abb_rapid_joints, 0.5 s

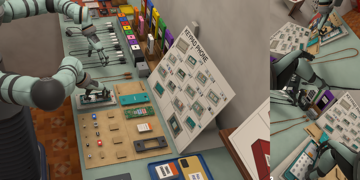R joints 114 71 -103 130 -149 78 -104, 510 -165 20, -4 -1 -100, 100 -3 -4, 30, tips 13 10 91, 13 68 91, 5 36 62. L joints 84 51 -52 108 96 -80 40, 545 36 71, 0 0 -100, -57 82 0, 81, tips 13 10 103, 18 -89 104, 3 -90 105. Torso joints 123. Base. Camera 396 -1106 922, 21 71 -67, 97 -25 4
T_ROB_R: MoveAbsJ [114.0,70.7,-102.9,129.8,-148.7,78.3,-104.2], vmax, fine, tool0;
T_ROB_R: g_MoveTo 29.8;
T_ROB_R: Set_thumb [13.4,9.9,91.1];
T_ROB_R: Set_index [13.3,68.4,91.4];
T_ROB_R: Set_middle [5.4,36.2,62.0];
T_ROB_L: MoveAbsJ [84.4,51.0,-52.3,107.9,96.2,-79.8,40.3], vmax, fine, tool0;
T_ROB_L: g_MoveTo 80.6;
T_ROB_L: Set_thumb [12.7,10.3,103.3];
T_ROB_L: Set_index [17.8,-89.0,104.3];
T_ROB_L: Set_middle [3.5,-89.5,105.2];
Set_torso [123.3];
Set_base [0.0,0.0,0.0];

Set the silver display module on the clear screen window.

T_ROB_R: MoveAbsJ [114.2,70.1,-103.1,130.1,-149.0,78.7,-103.5], vmax, fine, tool0;
T_ROB_R: Set_thumb [12.4,10.6,91.1];
T_ROB_R: Set_index [12.3,68.4,91.4];
T_ROB_R: Set_middle [5.4,36.3,62.0];
T_ROB_L: MoveAbsJ [84.3,51.0,-52.3,107.8,96.1,-79.7,40.2], vmax, fine, tool0;
Set_base [0.0,-0.1,0.0];
